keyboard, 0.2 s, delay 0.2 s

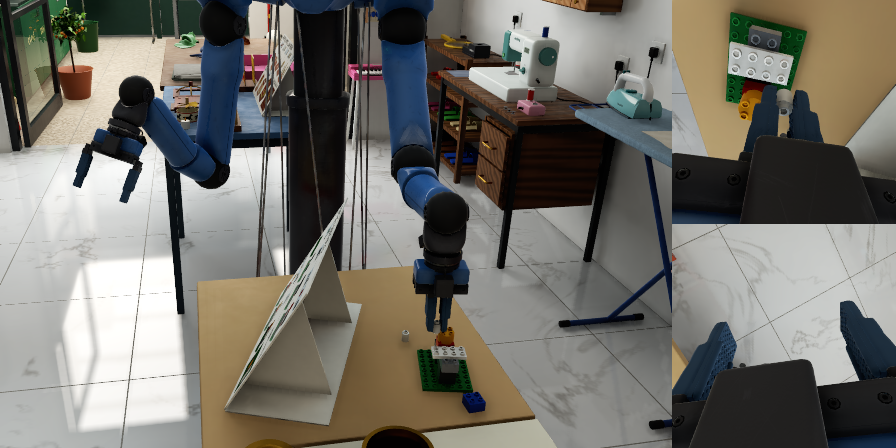R -491 555 1375, -30 84 -45, -95 -27 13, 94. L 206 697 1097, 0 100 -3, -100 0 -2, 14. Base. Camera 825, 1 41 91, 100 -2 0

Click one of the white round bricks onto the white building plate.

L> f7 x14
